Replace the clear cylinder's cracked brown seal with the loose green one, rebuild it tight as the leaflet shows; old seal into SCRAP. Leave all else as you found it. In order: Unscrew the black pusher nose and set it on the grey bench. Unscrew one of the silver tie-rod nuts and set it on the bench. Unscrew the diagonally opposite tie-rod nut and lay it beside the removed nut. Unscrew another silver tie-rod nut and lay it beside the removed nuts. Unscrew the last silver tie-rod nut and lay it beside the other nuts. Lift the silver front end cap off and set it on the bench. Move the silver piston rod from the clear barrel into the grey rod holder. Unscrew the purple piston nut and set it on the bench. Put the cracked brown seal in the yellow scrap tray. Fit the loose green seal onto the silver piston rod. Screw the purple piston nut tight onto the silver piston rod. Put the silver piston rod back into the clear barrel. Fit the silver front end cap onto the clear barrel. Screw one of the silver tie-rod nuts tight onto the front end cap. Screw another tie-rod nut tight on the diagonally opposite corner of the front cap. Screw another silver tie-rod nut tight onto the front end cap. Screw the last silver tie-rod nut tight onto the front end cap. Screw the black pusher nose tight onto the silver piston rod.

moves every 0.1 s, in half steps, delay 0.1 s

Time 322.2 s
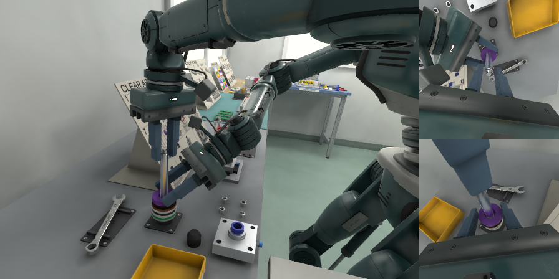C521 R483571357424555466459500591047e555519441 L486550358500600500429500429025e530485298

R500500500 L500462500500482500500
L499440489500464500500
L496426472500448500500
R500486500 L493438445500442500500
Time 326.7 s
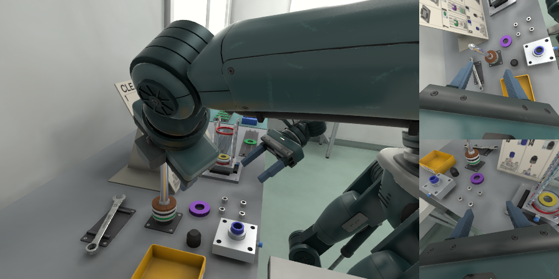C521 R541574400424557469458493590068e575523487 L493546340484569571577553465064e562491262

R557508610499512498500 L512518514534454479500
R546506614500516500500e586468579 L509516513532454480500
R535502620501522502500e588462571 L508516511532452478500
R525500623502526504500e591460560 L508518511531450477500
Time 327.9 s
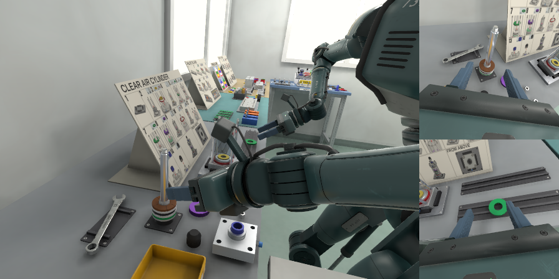C521 R555577472419555519523500597068e623500517 L496564350430551551558499581064e562495262

R495526507 L487554527497454490500
L490536519494468497500
L494518510495484498500
L497506504497494499500
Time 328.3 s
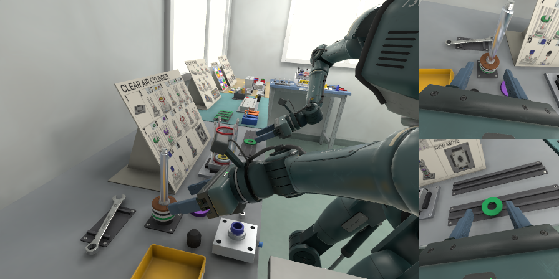C521 R554579473419555519523500597068e622502516 L494572354423555534540500592064e551502272

hold
hold
L483502507500500500476
L469504514
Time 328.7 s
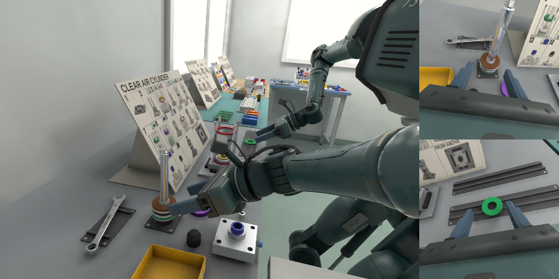C521 R554579473419555519523500597068e622502516 L493572354423555533540500592061e550502273

L462504518
L464504517
L469504514
L476506511
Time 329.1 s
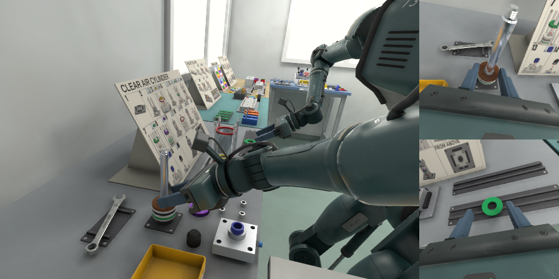C521 R554579473419555519523500597068e622502516 L485573358423555533540500592040e545503278

L485506506
L496508505
L500508500
L502508499
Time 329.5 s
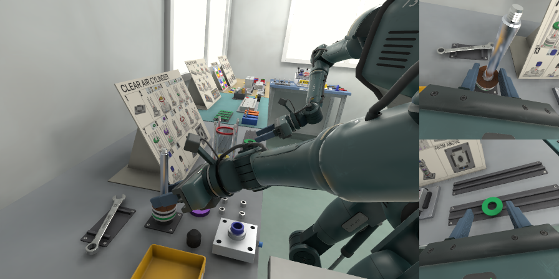C521 R554579473419555519523500597068e622502516 L483574359423555533540500592040e544504280

hold
L502504499500500500500
hold
hold
L500502500499500498517
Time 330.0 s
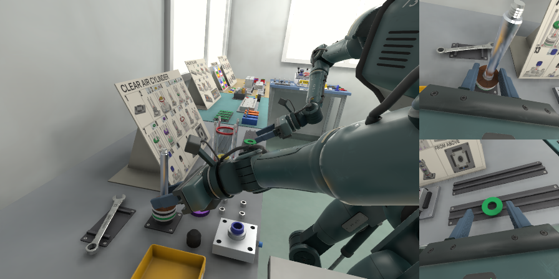C521 R554579473419555519523500597068e622502516 L483575359423554534540500592040e545505280

L501500497
hold
L500500500
L501504502
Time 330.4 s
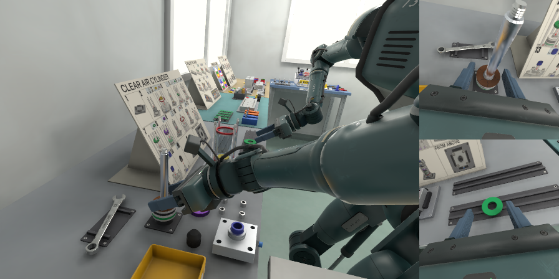C521 R554579473419555519523500597068e622502516 L483575359423555534540500592057e545504279

L500508500
hold
hold
L500500500500500500497
L500500500500500500496
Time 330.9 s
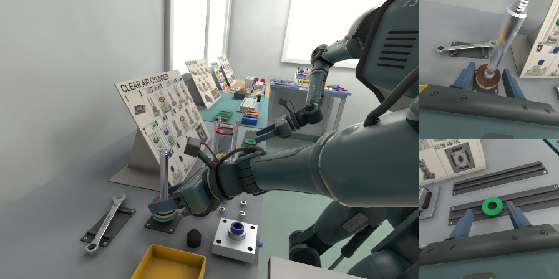C521 R554579473419555519523500597068e622502516 L484576359423555533540500592057e545505280

hold
L500500500500500500497
hold
L500500500500500500497
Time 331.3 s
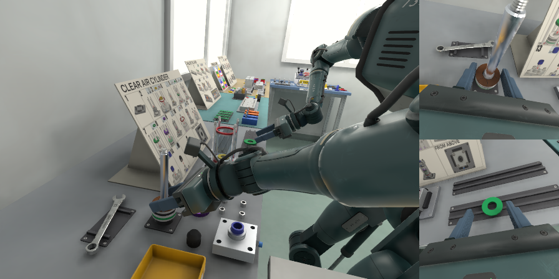C521 R554579473419555519523500597068e622502516 L484576359423555534540500592050e545505280

hold
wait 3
L500492500
L500482500
L500472500e498482496
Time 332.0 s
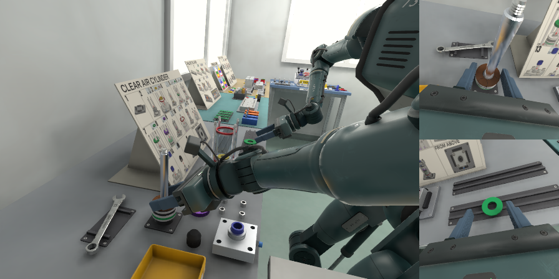C521 R554579473419555519523500597068e622502516 L484574359423555534540500592050e545504279

L500464500e499476494
L498446501e502468487
L500428500e505458484
L500420500
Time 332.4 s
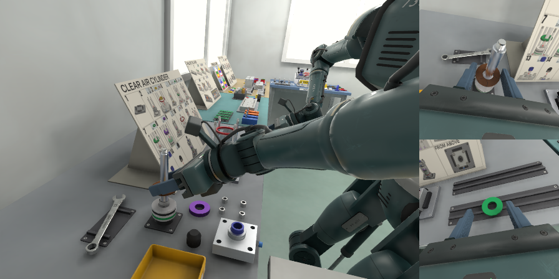C521 R554579473419555519523500597068e622502516 L484560359423555534540500592050e545496277

L500418500
L500420500
L500428500
L500448500
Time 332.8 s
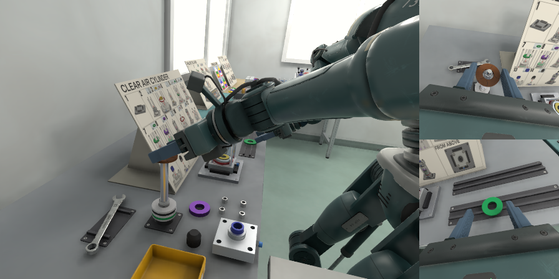C521 R554579473419555519523500597068e622502516 L484543359423555534540500592050e547488273

L498470501
L498486501
hold
hold
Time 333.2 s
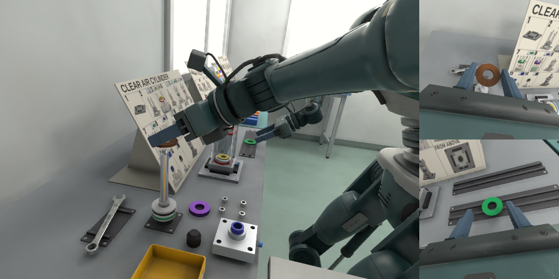C521 R554579473419555519523500597068e622502516 L484540359424555534540500592050e548486273

L500500500501500502500
hold
hold
L502482492518494499500
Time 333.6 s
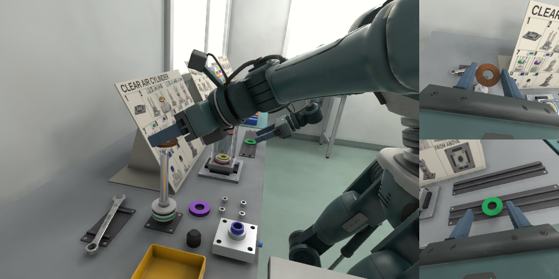C521 R554579473419555519523500597068e622502516 L484540359423554534540500592050e548486272

L503464480536488499500
L507464462546488500500
L512480446546490500500
L518516429528496505500
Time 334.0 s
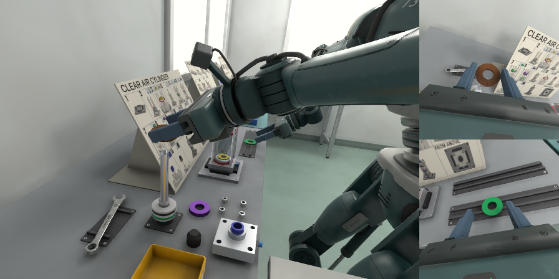C521 R554579473419555519523500597068e622502516 L485534351420543542532471590050e560489263

L522550420505502509500
L525572416486504508500
L528580417475504504500
L530586418470506500500
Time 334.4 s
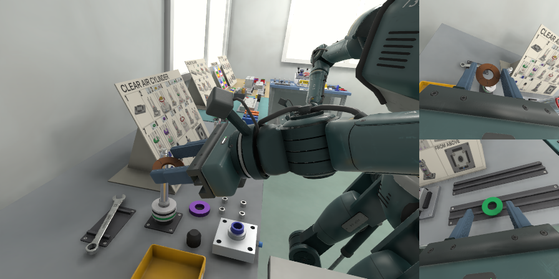C521 R554579473419555519523500597068e622502516 L490548333419541541535479591050e575491256

L530584420470506498500
L530578425472506495500
L530570434476504493500
L523550454484502495500
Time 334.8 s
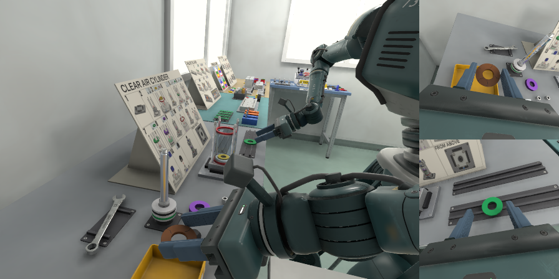C521 R554579473419555519523500597068e622502516 L498567315422553534539498592050e581490254

L514530472491502496500
L507512487
hold
L500500500
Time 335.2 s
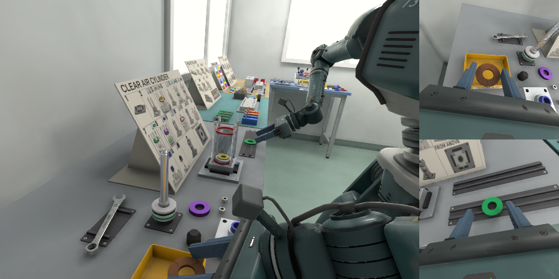C521 R554579473419555519523500597068e622502516 L499569313423554534540500592050e582490253

hold
L496502502
L481512510
L464526517
L458540518
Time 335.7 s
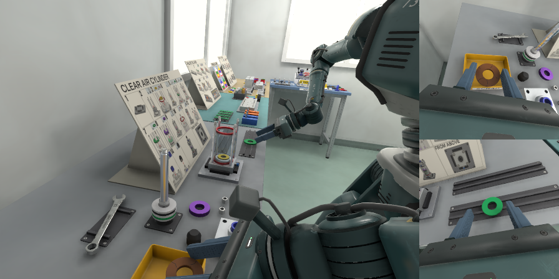C521 R554579473419555519523500597068e622502516 L496571314423554534540500592050e577493255

L462548518498500501500e444528526
L479546511e459520520
L493540504
L500532500
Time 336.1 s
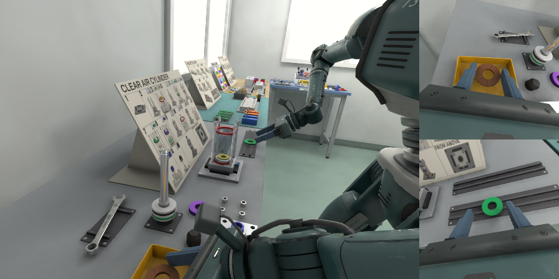C521 R554579473419555519523500597068e622502516 L490581317423554533540500592050e567498260

R500500500 L499518498
hold
L500502500
hold
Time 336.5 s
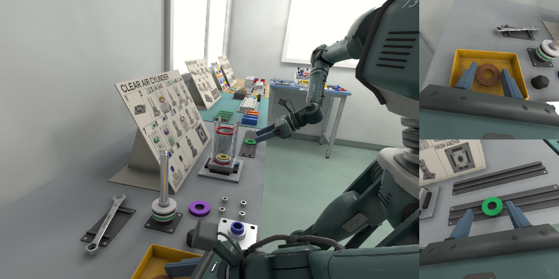C521 R554579473419555519523500597068e622502516 L490584317423554533540500592050e566499261

hold
L500500500500500500510
hold
hold
hold
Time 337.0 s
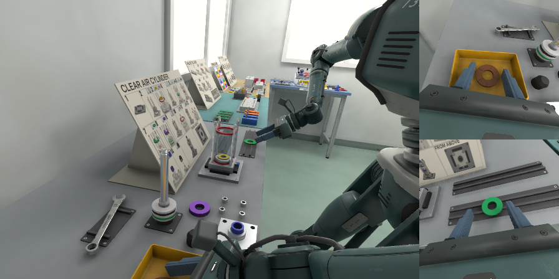C521 R554579473419555519523500597068e622502516 L490585317423554533540500592060e566499261

L500496500
L500474500
L498450501500500500465
L488430504502494499500
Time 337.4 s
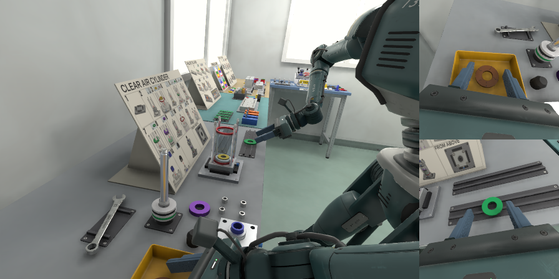C521 R554579473419555519523500597068e622502516 L489581317423554533540501592060e569497259

L474420512504486498500
L454426520502474495500e470472512
L439440526499464489500
L437450527494460481500
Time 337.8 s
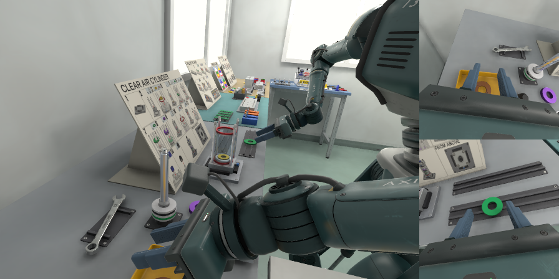C521 R554579473419555519523500597068e622502516 L480563321420557519522498597025e563491261

L447456524489462472500
L455456522485464465500
L460454524482466455500e420454575
L466454525483470448500
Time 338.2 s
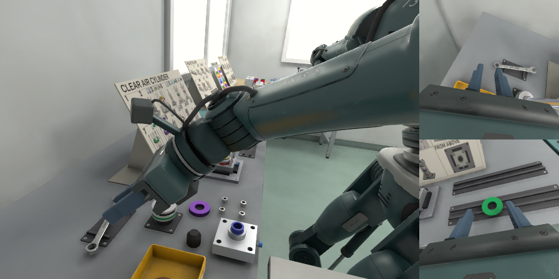C521 R554579473419555519523500597068e622502516 L470554326433574495499506600025e546482275

L471450530489474442500
L475448534500478441500
L480450538513482443500
L482450542524484448500
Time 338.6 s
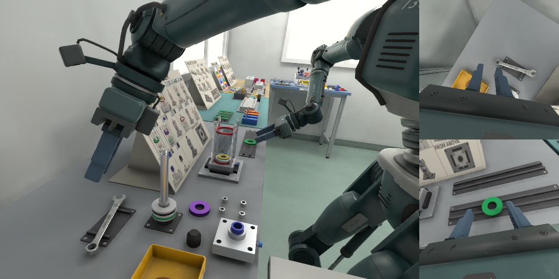C521 R554579473419555519523500597068e622502516 L464543333472594482485514598025e533475295

L485458535526488461500
L489470526524492473500
L493484513516496487500
hold
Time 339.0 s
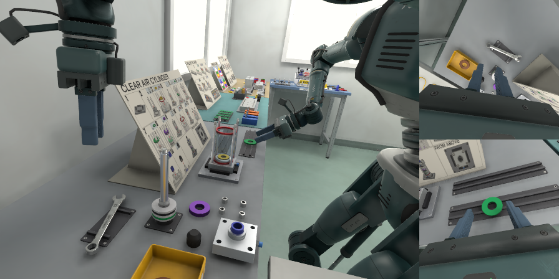C521 R554579473419555519523500597068e622502516 L461534340500600499480501598025e528477306

L499500498
hold
R498500501500500500497
R488508507
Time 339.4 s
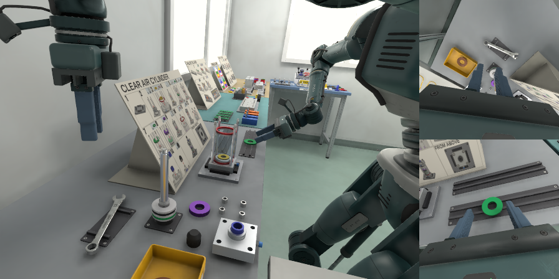C521 R554579473419555519523500597068e622502516 L461534340500600500480500598025e528477306

R474518512
R470520512501500502497e473506496
R474516512
R486510508500500500497
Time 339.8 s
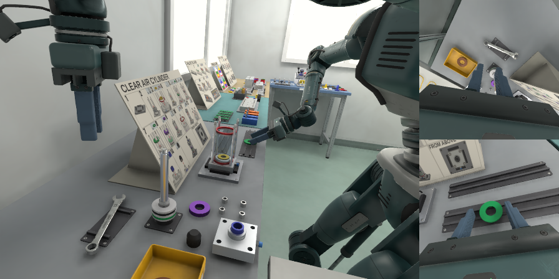C521 R548583476418554520523500597059e618504516 L461534340500600500480500598025e528476306

hold
hold
R500500500500500500497
hold
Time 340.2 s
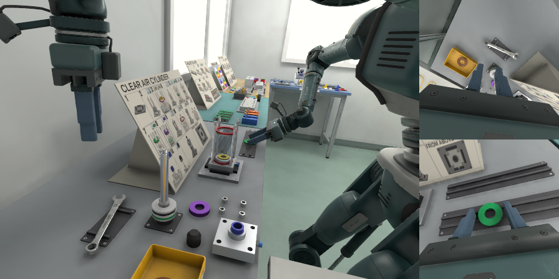C521 R548583476418554519523500597056e617504516 L461534340500600500480500598025e528476306

R500500500500500500497
hold
R500500500500500500497
hold
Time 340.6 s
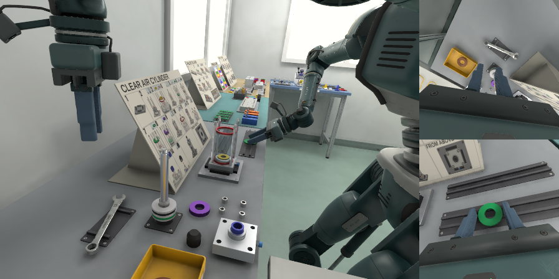C521 R548583476418554519523500597050e617504516 L461534340500600500480500598025e528476306

R500500500500500500497
hold
hold
hold
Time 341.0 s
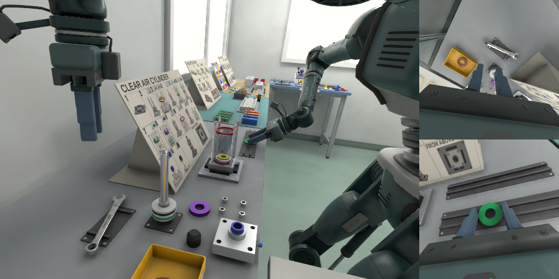C521 R548583476418554519523500597049e617504516 L461534340500600500480500598025e528476306

R500490500
R500476500
R496454497
R489436492497500504500
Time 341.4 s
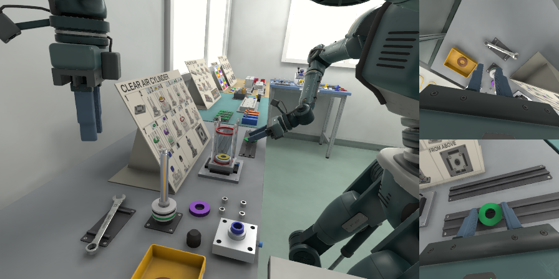C521 R547578475418554519523500597049e620501516 L461534340500600500480500598025e528476306

R463428474491498512500
R437428455483496518500
R423430442480494522500
R422430435480492522500
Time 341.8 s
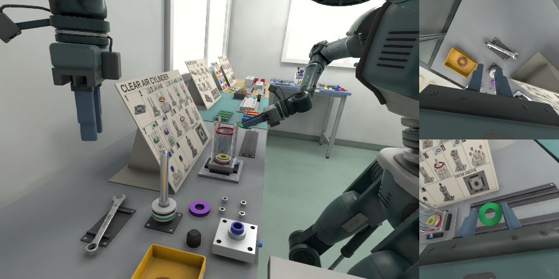C521 R536562467412546512520513597049e617500516 L461534340500600500480500598025e528476306

R425432433479492520500
R428432430481490519500e436502487
R431436426485490515500
R433440422487490509500
